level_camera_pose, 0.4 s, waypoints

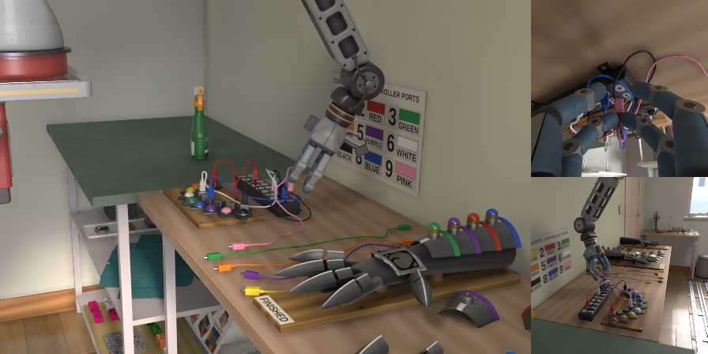R 81 376 1348, -47 88 5, -10 0 -99, 26, tips 18 -21 147, 18 21 147, -18 8 145, -18 -9 144. Base. Camera 451, 0 26 96, 100 -1 0
R520594587453588505490500401026t500500500i500500500m500500500r500500500 B500500500

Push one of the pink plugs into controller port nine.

R520596587461592503489498401026m499490496r500510495
